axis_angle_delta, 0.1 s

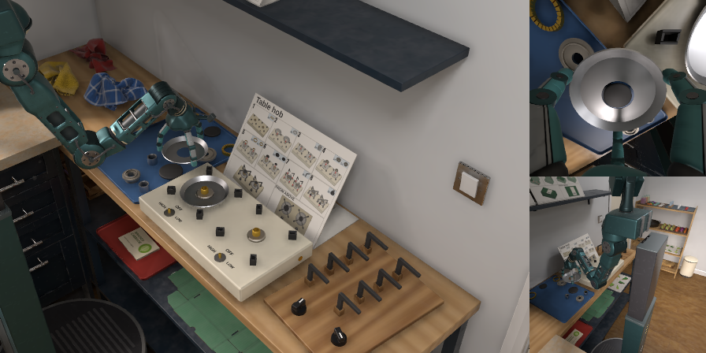R 497 -93 107, 0 0 -100, -96 -26 0, 139, tips 0 -78 153, 67 39 153, -67 39 153. Base. Camera -404 -1516 1343, 51 59 -63, 76 -66 0

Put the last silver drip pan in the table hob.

position: -1.8 -6.4 1.2; rotation: -0.04 0.03 -1.00 9.5; gripper: 12.4; thumb: 0.0 1.0 0.3; index: -1.5 -0.8 0.3; middle: 1.4 -0.7 0.4
